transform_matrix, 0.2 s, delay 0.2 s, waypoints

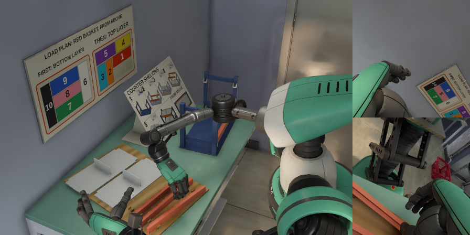R 432 -148 903, 1 -1 -100, -85 53 -2, 24, tips 15 27 124, 21 66 126, 4 67 125, -12 67 122, -28 69 110. L 573 186 1191, 17 -98 5, -98 -17 6, 96, tips 15 12 123, 21 -106 124, 4 -106 125, -13 -107 122, -28 -104 102. Base. Camera 314 899 1886, 9 -84 -54, -99 -10 -2
right matrix: -0.534 -0.845 0.015 0.432 -0.845 0.534 -0.010 -0.148 0.000 -0.017 -1.000 0.903; gripper: 0.024; thumb: 0.015 0.027 0.124; index: 0.021 0.066 0.126; middle: 0.004 0.067 0.125; ring: -0.012 0.067 0.122; little: -0.028 0.069 0.110
left matrix: 0.054 -0.984 0.169 0.573 0.055 -0.166 -0.985 0.186 0.997 0.062 0.045 1.191; gripper: 0.096; thumb: 0.015 0.012 0.123; index: 0.021 -0.106 0.124; middle: 0.004 -0.106 0.125; ring: -0.013 -0.107 0.122; little: -0.028 -0.104 0.102
base: 0.000 0.000 0.000

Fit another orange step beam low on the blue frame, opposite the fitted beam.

right matrix: -0.505 -0.863 0.003 0.434 -0.863 0.505 -0.004 -0.141 0.002 -0.005 -1.000 0.884; thumb: 0.015 0.027 0.125; little: -0.027 0.069 0.110
left matrix: 0.051 -0.984 0.170 0.573 0.056 -0.167 -0.984 0.185 0.997 0.060 0.046 1.192
